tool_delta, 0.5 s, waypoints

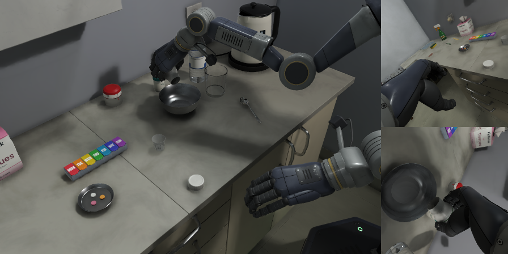R -81 605 1002, -9 79 61, -83 28 -48, 41, tips 16 19 124, 22 74 125, 4 76 126, -12 76 122, -28 88 110. L 150 579 452, -35 93 13, 93 33 14, 65, tips 15 -7 125, 21 -86 126, 3 -87 126, -12 -87 122, -28 -89 109. Camera 1475, -1 64 76, 100 2 0

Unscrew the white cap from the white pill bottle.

R501495501468499519485t503544483i499475493m500484495r501494499l500501500 L500500500500500500501t501500500i500500500m500499500r500500500l500500500
